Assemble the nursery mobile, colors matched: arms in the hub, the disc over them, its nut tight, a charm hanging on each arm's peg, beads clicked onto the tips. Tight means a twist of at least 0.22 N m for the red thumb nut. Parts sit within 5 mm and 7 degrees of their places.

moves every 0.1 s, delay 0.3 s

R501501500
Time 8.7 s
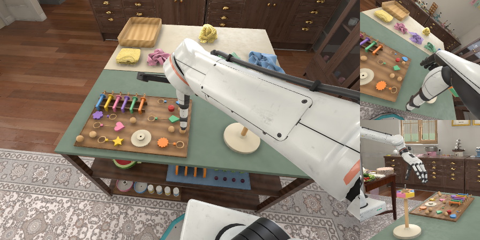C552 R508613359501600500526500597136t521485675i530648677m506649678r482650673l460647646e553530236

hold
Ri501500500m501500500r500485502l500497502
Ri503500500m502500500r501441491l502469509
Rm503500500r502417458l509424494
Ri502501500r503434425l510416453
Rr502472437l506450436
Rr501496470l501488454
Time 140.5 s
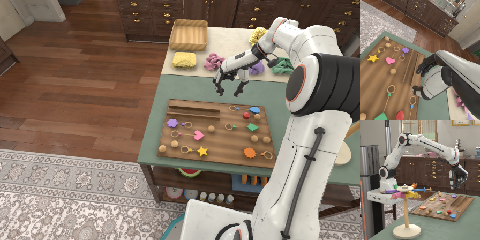C552 R557638401505599489406508532044t521534676i534599678m509599678r486557594l469556585e559548306

B510434501
B510436500
B509438500
B509442501
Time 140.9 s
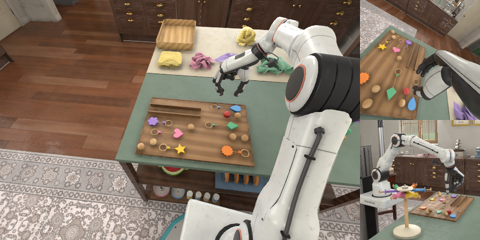C552 R557638402505599489406508532044t521534676i534599678m509599678r486557594l469556585e563548306

B508448501
B507456500
B505465500
B504474500
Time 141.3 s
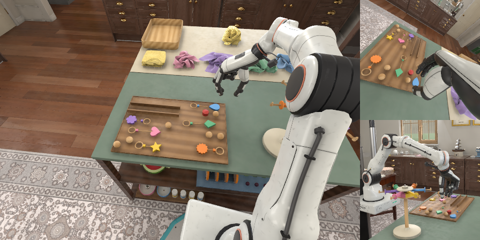C552 R557638402505599489406508532044t521534676i534599678m509599678r486557594l469556585e559548307

B502485500
hold
hold
hold
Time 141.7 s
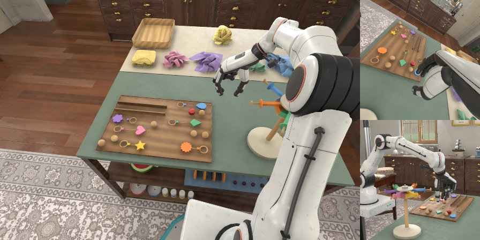C552 R557638402504599489406508532044t521534676i534599678m509599678r486557594l469556585e558548306

hold
hold
hold
R488505503501494501500
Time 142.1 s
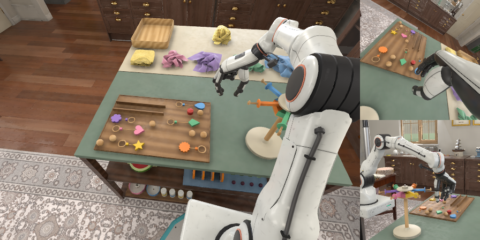C552 R557638402505599489406508532044t521534676i534599678m509599678r486557594l469556585e559548306

R474510507502488501500
R460516512503482502500
R452519514504478503500
R449524514504476503500
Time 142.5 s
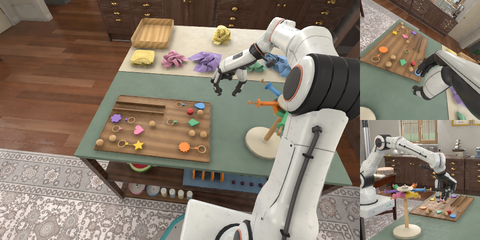C552 R554639403504599490404507526044t521534676i534599678m509599678r486557594l469556585e558549308

R449527513504477503500
R458527510504482503500
R468526505503486503500
R480521501502492503500
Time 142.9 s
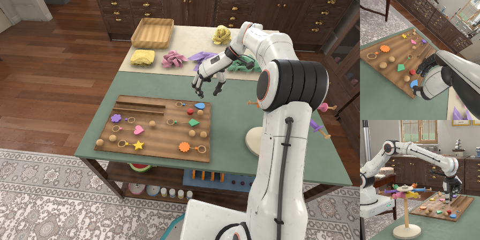C552 R533648410503600496400503493044t521534676i534599678m509599678r486557594l469556585e552558318

R489516498501496502500
R497508498
hold
hold
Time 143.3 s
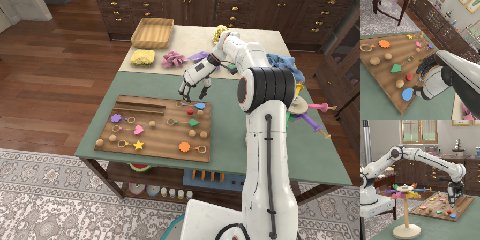C552 R520658413501600500403501475044t521534676i534599678m509599678r486557594l469556585e547567326

hold
hold
hold
hold
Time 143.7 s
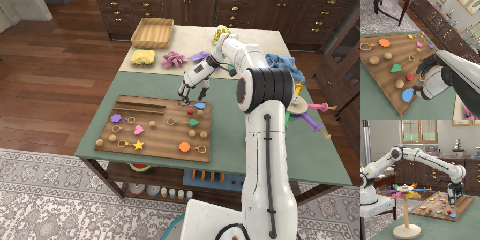C552 R520660413500600500403500474044t521534676i534599678m509599678r486557594l469556585e546568326

R497507493
R493515488
R491519485
R492519487500501500500
R495519490
R497518494
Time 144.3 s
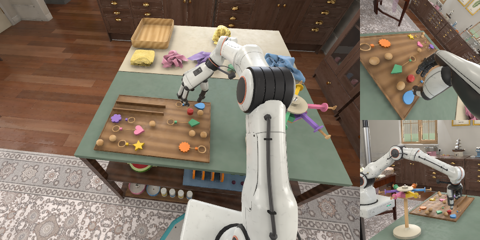C552 R518663410500600500403500474044t521534676i534599678m509599678r486557594l469556585e546566326

R499516497
R500512499
R501506499
R501502499
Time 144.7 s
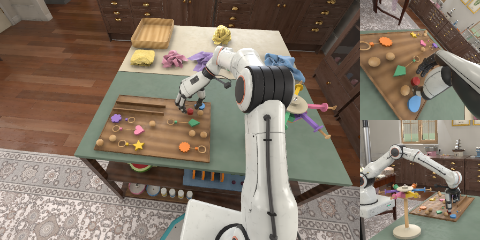C552 R515671406500600500403500475044t521534676i534599678m509599678r486557594l469556585e544565325

hold
hold
Rt500505500i500495500m500495500
Rt500511500i500490500m500490500
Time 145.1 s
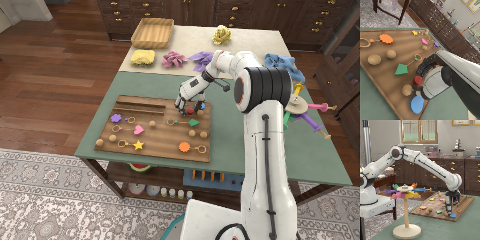C552 R515675406500600500403500475044t521534676i534599678m509599678r486557594l469556585e544567326

Rt500511500i500489500m500489500
Rt501508498i499497499m500497499r500500498l501500499
Rt502520494i498492497m500493496r500500496l501500496
Rt503532488i498486495m499487494r500500496
Rt503532488i498482494m499484493r500500496l501501496
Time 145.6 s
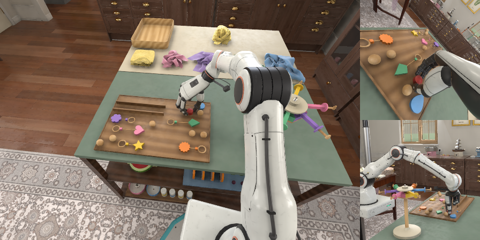C552 R515675406500600500403500475027t521542677i534590678m509590678r486557594l469556585e544567326

Rt503531488i498481494m499483493r500500496l501501496
Rt503530489i497481494m500484494r500500496
Rr500501496l500501497
Rm500485494r500501496l500501497
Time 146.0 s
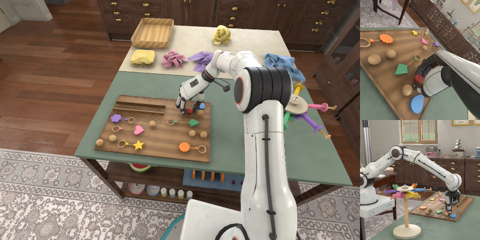C552 R515675406500600500403500475022t522547675i534591677m508590677r486557589l470557580e544567326

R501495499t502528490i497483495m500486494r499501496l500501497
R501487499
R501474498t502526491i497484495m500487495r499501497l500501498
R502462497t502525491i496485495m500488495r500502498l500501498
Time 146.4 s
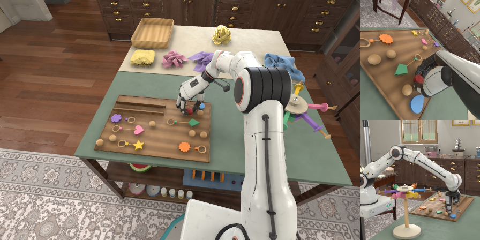C552 R515674406500600500403500475022t522547675i535590677m508589677r486558583l470558575e544567326

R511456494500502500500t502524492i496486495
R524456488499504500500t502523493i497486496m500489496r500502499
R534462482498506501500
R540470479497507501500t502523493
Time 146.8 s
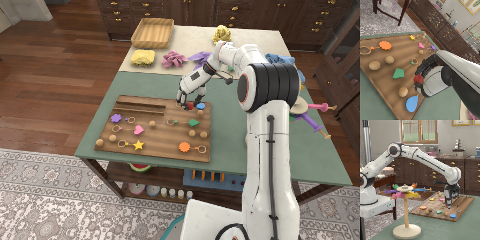C552 R516661406500600500403500476022t521547675i535590677m508589677r486559580l469559573e545562322

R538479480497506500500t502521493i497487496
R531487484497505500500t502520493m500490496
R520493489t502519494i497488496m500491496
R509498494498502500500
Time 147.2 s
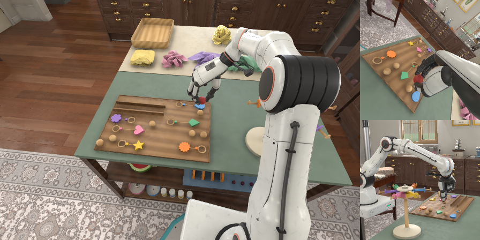C552 R530646398499600499401499485022t521547676i535590678m508589677r486560580l469559572e550551312

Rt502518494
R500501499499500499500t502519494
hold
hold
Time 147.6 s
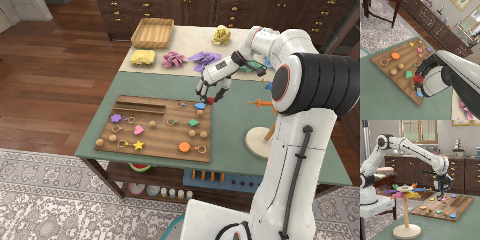C552 R537643395498600497401498489022t521546676i535590678m508589677r486560580l469559572e553548308

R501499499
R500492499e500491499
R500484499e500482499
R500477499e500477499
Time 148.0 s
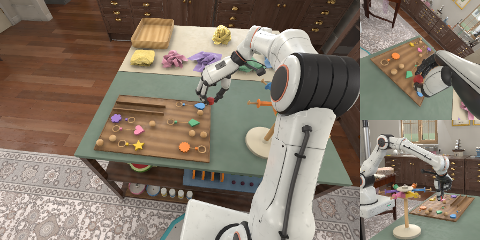C552 R537643394499600496401499489022t521546676i535590678m508589677r486560580l469559572e553548308

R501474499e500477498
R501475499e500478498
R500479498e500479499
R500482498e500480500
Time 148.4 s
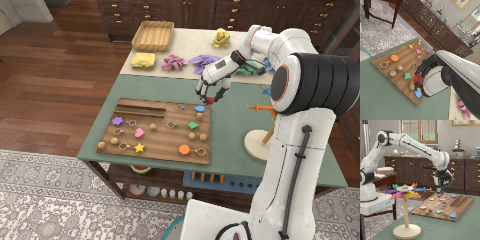C552 R537642394499600496401499489022t521546676i535590678m508589677r486560580l469559572e553550308

R500485499e500480501
Re500487501
hold
hold
